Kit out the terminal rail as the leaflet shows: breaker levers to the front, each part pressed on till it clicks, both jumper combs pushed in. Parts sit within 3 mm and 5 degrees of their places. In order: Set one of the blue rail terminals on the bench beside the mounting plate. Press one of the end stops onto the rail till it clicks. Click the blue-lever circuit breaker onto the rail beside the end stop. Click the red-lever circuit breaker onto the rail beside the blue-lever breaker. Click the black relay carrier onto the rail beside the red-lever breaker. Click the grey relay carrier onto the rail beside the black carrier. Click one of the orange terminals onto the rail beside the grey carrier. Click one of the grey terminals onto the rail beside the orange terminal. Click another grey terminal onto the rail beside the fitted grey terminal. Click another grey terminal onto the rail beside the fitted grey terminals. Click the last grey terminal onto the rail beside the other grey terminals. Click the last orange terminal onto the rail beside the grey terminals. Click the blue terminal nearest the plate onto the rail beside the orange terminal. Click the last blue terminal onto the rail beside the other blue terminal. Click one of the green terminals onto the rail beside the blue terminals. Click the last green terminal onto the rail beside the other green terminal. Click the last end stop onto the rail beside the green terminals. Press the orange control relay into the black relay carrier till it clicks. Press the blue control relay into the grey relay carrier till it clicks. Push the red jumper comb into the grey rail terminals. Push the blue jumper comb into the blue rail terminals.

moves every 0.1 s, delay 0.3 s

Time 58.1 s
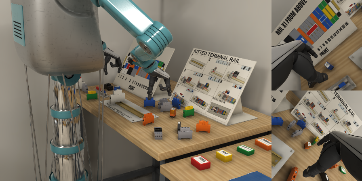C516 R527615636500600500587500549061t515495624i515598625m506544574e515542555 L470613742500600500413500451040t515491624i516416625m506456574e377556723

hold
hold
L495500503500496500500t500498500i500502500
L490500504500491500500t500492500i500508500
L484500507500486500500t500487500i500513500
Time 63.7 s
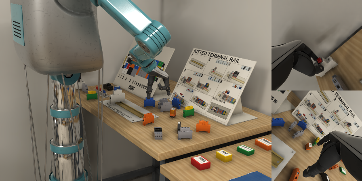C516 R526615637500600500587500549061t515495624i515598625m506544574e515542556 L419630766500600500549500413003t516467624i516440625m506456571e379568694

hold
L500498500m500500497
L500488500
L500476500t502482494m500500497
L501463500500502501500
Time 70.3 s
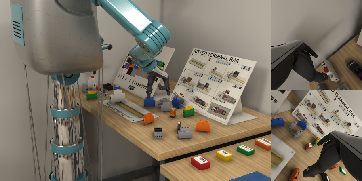C516 R526615637500600500587500549061t515495624i515598625m506544574e515542556 L439619772500600500549500413037t515489625i515417626m506457574e396569700

L500518501t500503500i500498500m500500501
L500515500t500499500i500502500
L500509500t499502500i499504500
L500504500i500504500
Li500504500
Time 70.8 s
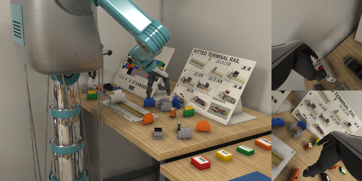C516 R526615637500600500587500549061t515495624i515598625m506544574e515542556 L439628772500600501546501411029t516484624i516422625m506457574e397569700

Lt500497500i500501500
Lt501489499i501509499m500500498
Lt502480497i502517496m500500497
R501500499500499500500 L500498500t502477496i503521495m500500497
R504500495500495500500 L501490499500501500500i502520495m500500497e495499503
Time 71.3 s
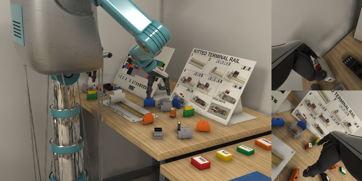C516 R526615637500600500587500549061t515495624i515598625m506544574e515542556 L439629772500600501547501411027t515483624i515426625m506457574e397569700

R507500489500489500500 L503479498500502500500t501477495i502522494m500500497
R510500479500481500500 L510468491500507500500m500500497
R511501471500475500500 L519461482499512500500m500500497
R508502464500472500500 L526463473499518500500
R503503460500470500500 L531471467500522500500t502478495m500500497
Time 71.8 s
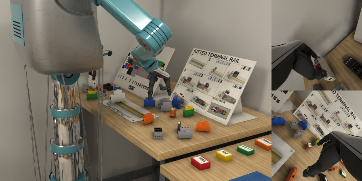C516 R529615632500600500578500562061t515495624i515598625m506544574e516537549 L441621771500600501542501409024t515481624i515427625m506457569e395569700

R498505458501470500500 L532478464500524500500e493501495
R493508457500471501500 L531483462500524500500m500500497e493500497
R488512456500472501500 L529487460500524500500e494500497
R486516458500475500500 L529489459499525500500e495500497
R486520466500481500500 L527492458499525500500m500499499e496500498
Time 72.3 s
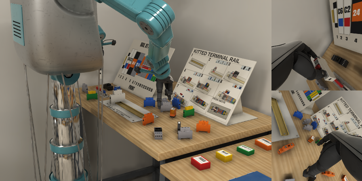C516 R530617610500600499534500594061t515495624i515598625m506544574e516520534 L457606753500600501503501400024t515481624i515427625m506457565e391570697

R489522476500487501500 L525494457499525500500e496499498
R493519487500492501500 L523496455499525500500e496499499
R497513495 L521497454499525499500
R499506500 L519498454499525499500
R499502500 L517500453500525500500
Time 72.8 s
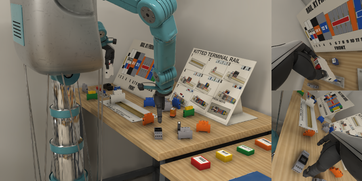C516 R524626594500600500504500600061t515495624i515598625m506544574e517518534 L470602731499600501461500408025t515481624i515427625m506456563e389569696

L515503453500525500500
L513505454499523500500
L510507463499518500500
L507508473499513500500
L504508484499508500500
